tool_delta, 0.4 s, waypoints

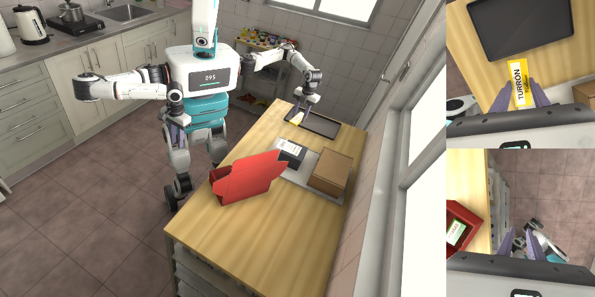R -140 769 828, -1 100 0, -81 -1 59, 32. L 497 819 1150, 1 100 1, 75 0 -66, 47. Base. Camera 932, 6 69 72, 100 -8 0

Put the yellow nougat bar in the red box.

R500500500500500500500 L335485482500499522497 B500500500
